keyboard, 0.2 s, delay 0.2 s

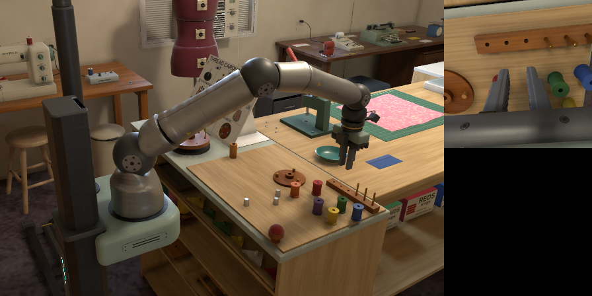R 408 663 1277, 0 100 0, 52 0 -85, 20. Base. Camera 786, 1 44 90, 100 -3 0

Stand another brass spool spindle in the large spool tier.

> d9 f10 s7
